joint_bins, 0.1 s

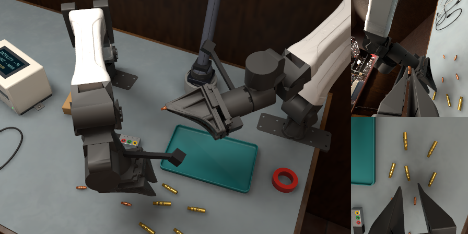R joints 33 42 58 74 75 104, 416 32 91, -6 26 -96, 94 33 3, 30. L joints 33 -30 148 -17 75 108, 313 33 243, 65 -74 -18, -38 -11 -92, 6. Camera 740 209 736, -61 -24 -75, -38 93 1

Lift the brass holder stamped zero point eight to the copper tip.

129 130 132 122 129 130 104 128 126 129 130 128 128 0
